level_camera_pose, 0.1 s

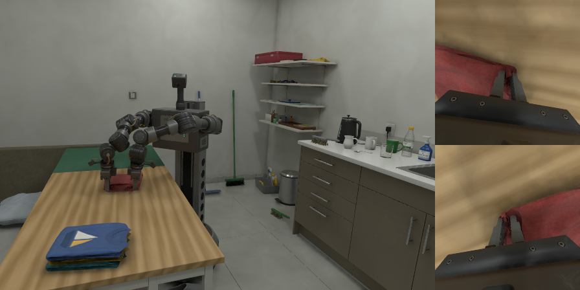R -567 574 1473, -7 99 14, -16 -15 98, 14. L -427 574 1498, -15 97 18, 14 21 -97, 14. Base. Camera 592, 1 21 98, 100 -4 0
R358644618493599514484485598014 L393643625485597518514521403014 B500500500

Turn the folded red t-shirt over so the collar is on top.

R358644619493599515484484598012 L393644625485597518514521403012
